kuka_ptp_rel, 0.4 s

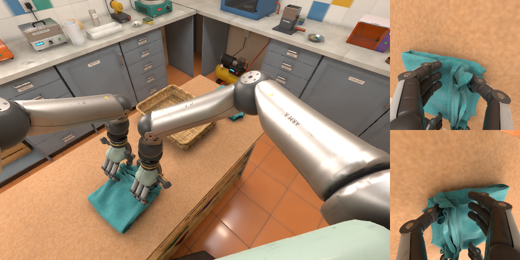R joints 84 3 -113 84 -54 9 40, 432 91 44, -20 22 -95, -64 71 30, 51, tips 0 -35 145, 23 34 147, 0 34 146, -23 33 147. L joints 89 11 -126 66 -74 15 -83, 546 196 43, -21 22 -95, 64 -71 -31, 52, tips 0 36 145, 23 -34 147, 0 -34 146, -23 -34 147. Torso joints 798. Base. Camera 132 -17 721, 63 -15 -76, -23 -97 0

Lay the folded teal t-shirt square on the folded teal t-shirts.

R: PTP_REL {A1 0.65, A2 -0.59, A3 -0.52, A4 0.36, A5 -0.96, A6 -1.63, A7 0.82}
R: GRIP(51.9)
L: PTP_REL {A1 0.23, A2 1.32, A3 0.96, A4 1.55, A5 1.68, A6 -1.27, A7 0.58}
L: GRIP(52.2)
